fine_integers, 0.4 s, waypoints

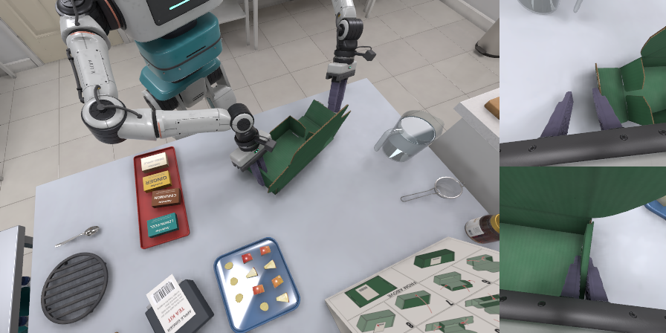R 573 -104 780, 35 0 -94, 1 -100 0, 9. L 563 271 815, 35 -37 -86, 2 -92 40, 40. Base. Camera 800 -338 1496, -36 29 -88, 68 73 -4
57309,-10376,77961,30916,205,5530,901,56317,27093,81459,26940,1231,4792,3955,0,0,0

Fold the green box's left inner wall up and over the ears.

57237,-10129,77688,30985,211,5450,0,56336,24459,78945,26278,1392,4705,4000,-1,15,7
